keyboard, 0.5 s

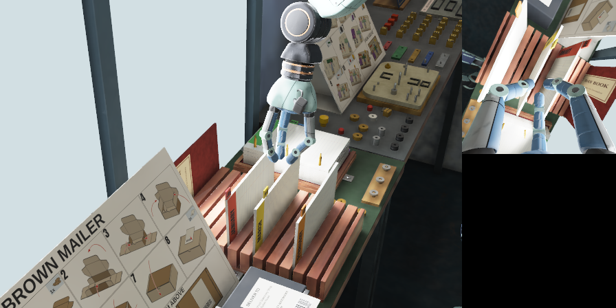R 99 699 1033, -15 94 -32, -88 2 47, 19, tips 0 -17 146, 15 9 147, -15 9 147. Base. Camera 894, 0 56 83, 100 0 0

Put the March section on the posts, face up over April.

> a4 f8 s9 i1 q1 x1
